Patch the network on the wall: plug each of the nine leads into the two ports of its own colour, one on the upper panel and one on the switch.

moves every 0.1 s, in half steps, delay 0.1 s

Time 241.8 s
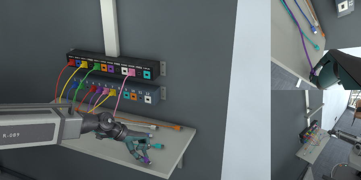C527 R494697489537586465565502576000t517536622i517561622m507532570r492529564l483531557e440645472

R460482499517480531500t503524489i503479493
R458484501517480531500t502522490
R454486504515480533500i502477492
R448488508515482535500
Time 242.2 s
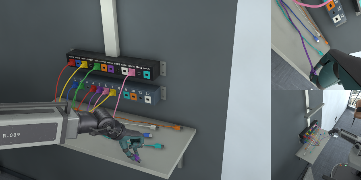C527 R485693489523595481552504585000t517538622i516562622m507532570r492529564l483531557e441638463

R446488510515484537500
R444488512513484536500
R442488514511484536500
R439488516511484536500
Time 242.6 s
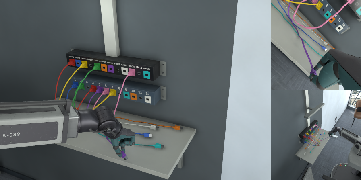C527 R473691492501600492540507591000t517538622i516562622m507532570r492529564l483531557e443634459

R435486520511486538500
R433486522509486538500
R429482524507484538500
R427478526507484538500
